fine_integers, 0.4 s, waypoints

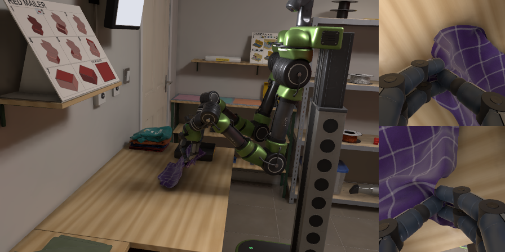R 477 73 142, 14 0 -99, -26 -97 -4, 0, tips 0 -8 144, 12 2 146, -12 1 146. L 477 295 154, 16 0 -99, 85 -52 13, 0, tips 0 3 144, 12 -6 148, -12 0 144. Base. Camera 238 1663 678, 16 -95 -27, -98 -18 4
47728,7250,14157,-30864,4094,-2223,0,0,-752,14446,1151,226,14562,-1151,136,14574,47745,29519,15355,26653,15030,2096,0,0,324,14427,1151,-600,14815,-1151,30,14443,0,0,0

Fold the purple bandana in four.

44579,7089,12082,-30951,4075,-1779,23,0,1335,13267,1152,-1275,13774,-1151,-1436,13755,44341,29464,12642,26836,15129,1597,0,0,-1748,13212,1151,1474,13741,-1152,1256,13749,-1,13,4
